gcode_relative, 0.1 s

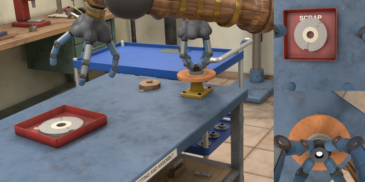R 656 80 120, 0 0 -100, -99 -12 0, 36, tips 0 -28 178, 28 0 178, 0 28 178, -28 0 177. L 651 562 215, 31 17 -93, 84 -52 18, 169, tips 0 94 179, 95 0 179, 0 -94 179, -94 0 179. Camera -636 1204 585, 80 -52 -31, -57 -82 -8

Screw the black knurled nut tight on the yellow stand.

T1 G91 G1 X0.0 Y0.0 Z0.0 A0.0 B0.0 C-4.7 S17.5
T1 M100 (thumb) 0.0 2.2 -1.3
T1 M100 (index) -3.3 0.0 -1.5
T1 M100 (middle) 0.0 -3.3 -1.5
T1 M100 (ring) 2.9 -0.1 -1.4
T2 G91 G1 X0.0 Y0.0 Z0.0 A0.0 B0.0 C0.0 S169.6
